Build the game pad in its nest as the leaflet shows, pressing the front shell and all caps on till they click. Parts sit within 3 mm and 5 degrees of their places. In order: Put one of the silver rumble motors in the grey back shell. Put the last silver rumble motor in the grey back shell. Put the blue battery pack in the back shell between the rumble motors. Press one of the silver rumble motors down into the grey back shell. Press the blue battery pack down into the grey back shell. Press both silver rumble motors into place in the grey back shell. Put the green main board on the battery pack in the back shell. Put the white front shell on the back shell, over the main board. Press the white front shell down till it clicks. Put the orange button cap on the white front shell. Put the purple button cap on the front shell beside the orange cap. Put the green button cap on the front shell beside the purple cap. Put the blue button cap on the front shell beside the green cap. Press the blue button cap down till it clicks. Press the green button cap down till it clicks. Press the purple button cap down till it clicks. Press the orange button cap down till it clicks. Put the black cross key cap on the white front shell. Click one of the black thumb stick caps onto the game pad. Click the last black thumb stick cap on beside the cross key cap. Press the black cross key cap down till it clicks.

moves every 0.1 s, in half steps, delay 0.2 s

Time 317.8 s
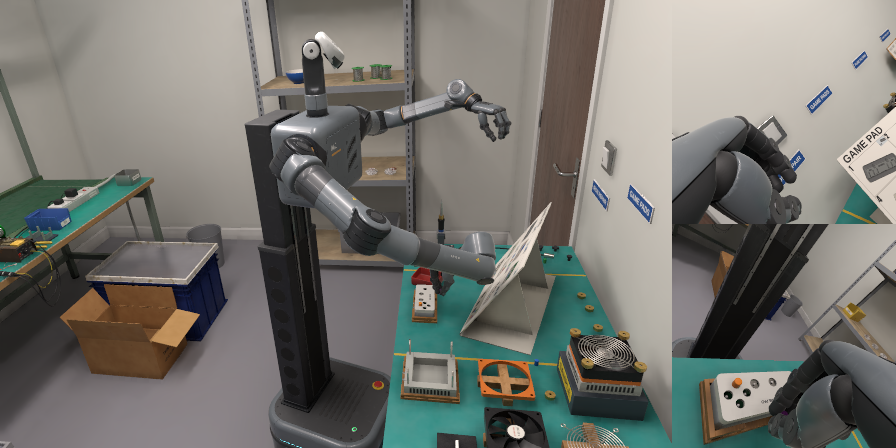C526 R560709550496600509444490582000t517537623i524551624m506555624r486542556e506630500 L628623648523590463435542563013t517468623i525439625m506439624r487460567e530622719

R458508478520500496500
R458510478520500496500
R462510480520500496500
R472512486519500497500
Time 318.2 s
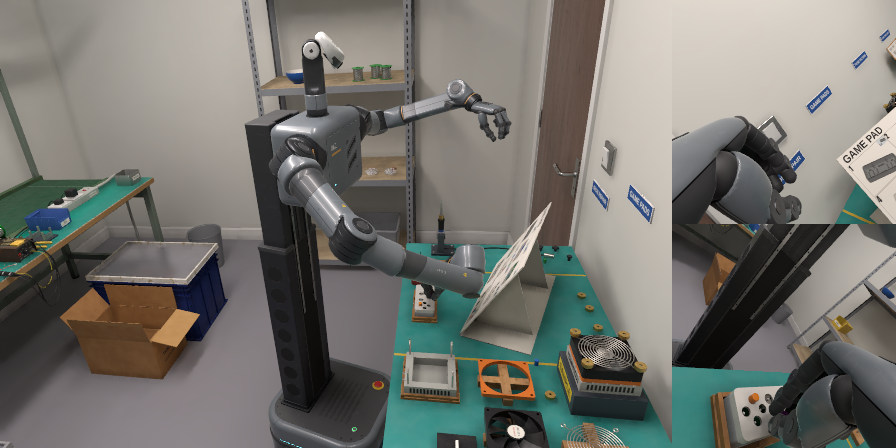C526 R551711546499597523443481580000t517537623i524551624m506555624r486542556e496633494 L627623647523590463435542564013t517468623i525439625m506439624r487460567e530622719

R484516491514500497500t500510497i500496499m500494497
R493516495511500499500
R498514496509500500500
hold
